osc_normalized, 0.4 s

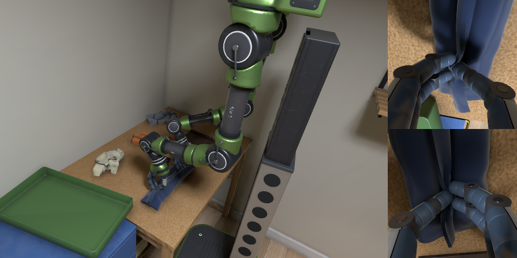R 320 -42 44, 3 0 -100, 99 -14 3, 0, tips 0 -8 146, 12 5 147, -12 6 147. L 352 165 64, 13 -2 -99, -98 14 -13, 0, tips 0 8 146, 12 -5 147, -12 -6 147. Base. Camera -36 956 939, 25 -81 -52, -92 -37 13

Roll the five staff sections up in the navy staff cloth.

[-0.007, 0.002, 0.100, -0.008, -0.067, -0.001, 1.00, 0.000, 0.000, 0.000, 0.000, 0.000, 0.000, 0.000, 0.000, 0.000, 0.011, -0.008, 0.036, -0.006, -0.012, 0.000, 1.00, 0.000, 0.000, 0.000, 0.000, 0.000, 0.000, 0.000, 0.000, 0.000, 0.000, 0.000, 0.000]
